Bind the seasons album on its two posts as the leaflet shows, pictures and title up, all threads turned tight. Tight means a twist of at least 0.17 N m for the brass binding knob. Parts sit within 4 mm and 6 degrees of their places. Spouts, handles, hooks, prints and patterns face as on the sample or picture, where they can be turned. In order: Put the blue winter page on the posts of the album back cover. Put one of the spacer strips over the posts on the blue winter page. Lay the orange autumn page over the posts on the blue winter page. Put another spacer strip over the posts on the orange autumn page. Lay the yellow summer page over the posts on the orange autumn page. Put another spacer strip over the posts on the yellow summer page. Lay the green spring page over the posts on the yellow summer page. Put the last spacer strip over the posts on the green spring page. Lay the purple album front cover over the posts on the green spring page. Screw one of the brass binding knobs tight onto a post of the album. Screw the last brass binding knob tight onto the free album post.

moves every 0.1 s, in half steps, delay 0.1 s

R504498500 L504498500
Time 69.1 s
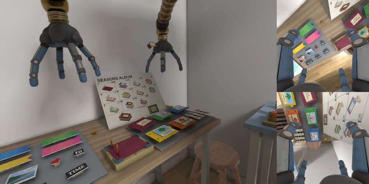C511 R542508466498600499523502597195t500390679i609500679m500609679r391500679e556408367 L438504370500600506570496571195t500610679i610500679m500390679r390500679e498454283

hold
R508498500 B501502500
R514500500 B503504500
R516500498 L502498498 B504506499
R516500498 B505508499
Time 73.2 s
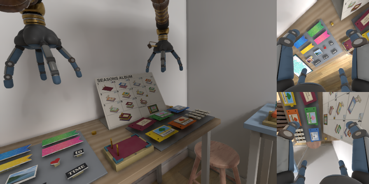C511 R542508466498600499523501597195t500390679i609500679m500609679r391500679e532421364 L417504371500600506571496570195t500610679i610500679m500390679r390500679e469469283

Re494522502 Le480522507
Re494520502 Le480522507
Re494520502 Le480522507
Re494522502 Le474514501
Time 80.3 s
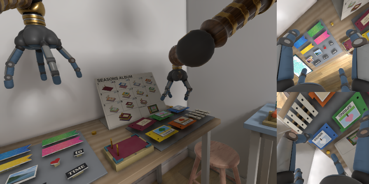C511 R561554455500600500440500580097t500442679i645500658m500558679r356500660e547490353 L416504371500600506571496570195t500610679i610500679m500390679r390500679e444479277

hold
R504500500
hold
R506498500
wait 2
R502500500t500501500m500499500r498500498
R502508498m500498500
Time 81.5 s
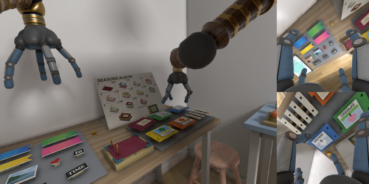C511 R562560455500600500440500580094t500443679i641500662m500557679r358500661e549493352 L416504371500600506571496570195t500610679i610500679m500390679r390500679e444479277

R506546500e508510498
R504542498i505500496
R502534498t500503500i503500497m500497500r496500497
R502522500t500505500m500495500
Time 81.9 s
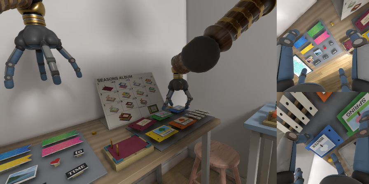C511 R562570455500600499440500580092t500444679i645500658m500556679r357500660e551496352 L416504371500600506571496570195t500610679i610500679m500390679r390500679e444479277

R504512500t500505500m500495500
R504506500t500501500i499500501m500498500r500500499
Rt500501500i498500502m500498500r502500502
Ri497500503r503500502
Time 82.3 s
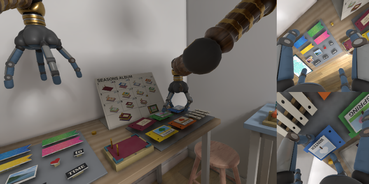C511 R562572455500600500440500580085t500448679i645500658m500552679r355500658e551497352 L416504371500600506571496570195t500610679i610500679m500390679r390500679e444479277

Rr503500502
Rt500502500r502500502
hold
R502498498m500498500r501500501
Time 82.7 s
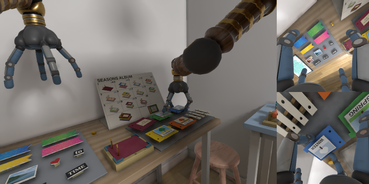C511 R562572455500600500440500580084t500449679i643500660m500552679r357500660e551497352 L416504371500600506571496570195t500610679i610500679m500390679r390500679e444479277

R502494498i500500499r500500499
R502488500m500497499r499500499
R502474500i500500499r500500499
R502462500t500502500i500500501r501500501
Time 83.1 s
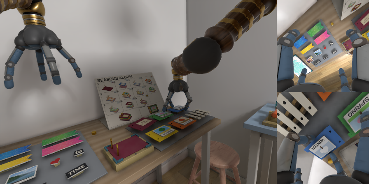C511 R562569455500600500440500580081t500449679i642500660m500550678r357500660e551496352 L416504371500600506571496570195t500610679i610500679m500390679r390500679e444479277

R502464500t500500499i504500498m500501501r497500497
R504474500t500499500m500501501
R504486500t500499500i502500498
Rr498500499
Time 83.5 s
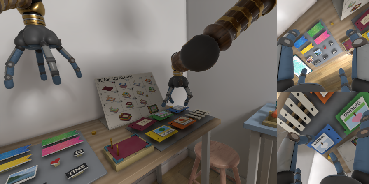C511 R563563455500600500440500580082t500449679i645500659m500551679r355500658e549494352 L416504371500600506571496570195t500610679i610500679m500390679r390500679e444479277

Ri502500498
hold
hold
Rt500495500m500505500
Rt500492500m500508500
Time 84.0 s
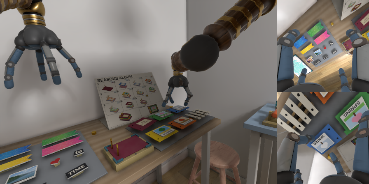C511 R562563455500600500440500580084t500448679i644500659m500551679r354500657e549494352 L416504371500600506571496570195t500610679i610500679m500390679r390500679e444479277

hold
hold
hold
hold
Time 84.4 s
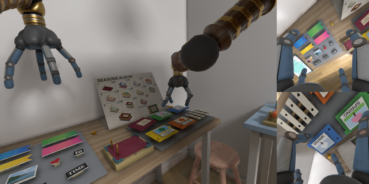C511 R562563455500600500440500580097t500441679i644500659m500558679r354500657e549494352 L416504371500600506571496570195t500610679i610500679m500390679r390500679e444479277

R502502500
R500508500
R500516500
R500524498e502502498
R500526498e502502498
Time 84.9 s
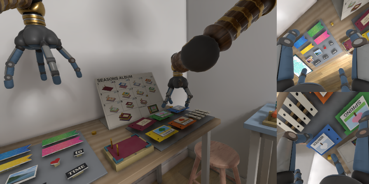C511 R562567455500600500440500580097t500441679i644500659m500558679r354500657e550495352 L416504371500600506571496570195t500610679i610500679m500390679r390500679e444479277

R500524500
R502520500
R504512500
R502506500
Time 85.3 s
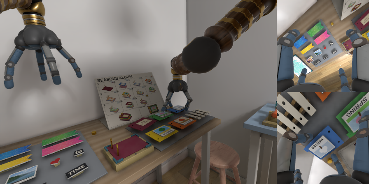C511 R562571455500600500440500580097t500441679i644500659m500558679r354500657e551496352 L416504371500600506571496570195t500610679i610500679m500390679r390500679e444479277

hold
hold
Rt500503500i502500498m500496500
Rt500505500m500494500
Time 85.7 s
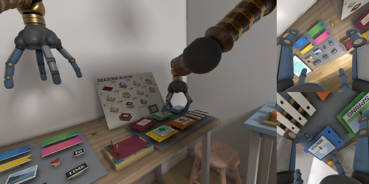C511 R561572455500600500440500580094t500443679i644500660m500557679r354500657e551496352 L416504371500600506571496570195t500610679i610500679m500390679r390500679e444479277

Rt500505500
Rt500505500m500495500
Rt500501500i502500498m500497499r501500500
Rt500501500i501500499m500497499r502500501
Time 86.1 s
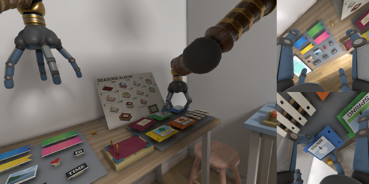C511 R561572455500600500440500580085t500447679i643500660m500552679r355500658e551496352 L416504371500600506571496570195t500610679i610500679m500390679r390500679e444479277

Rr502500501
Rt500502500r502500502
Ri502500498
Rr502500502
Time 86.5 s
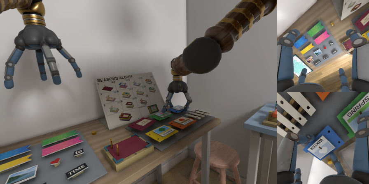C511 R561572455500600500440500580084t500447679i642500662m500551679r357500660e551496352 L416504371500600506571496570195t500610679i610500679m500390679r390500679e444479277

Ri502500498
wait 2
R504500498t500502499i503500497m500498500r501500501
R504502498i503500498r502500502
R502500500m500497500r502500502
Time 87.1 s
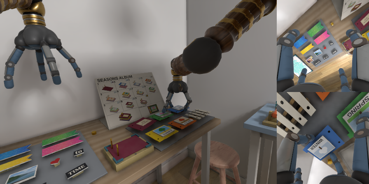C511 R562572455500600500440500580084t500448679i639500663m500552679r358500661e551496352 L416504371500600506571496570195t500610679i610500679m500390679r390500679e444479277

R502496500r502500502
R502486500i501500499r501500501
R502478500i499500501m500497499r499500499
R504470500t500501500
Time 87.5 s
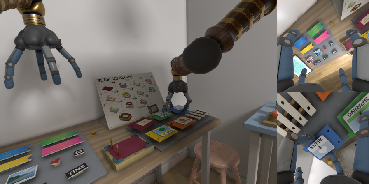C511 R561570455500600500440500580080t500449678i642500661m500549679r360500663e551496352 L416504371500600506571496570195t500610679i610500679m500390679r390500679e444479277

R504466500i504500496m500502500r495500496
R502474500t500500501r495500496
R502482500
Ri503500497r495500496
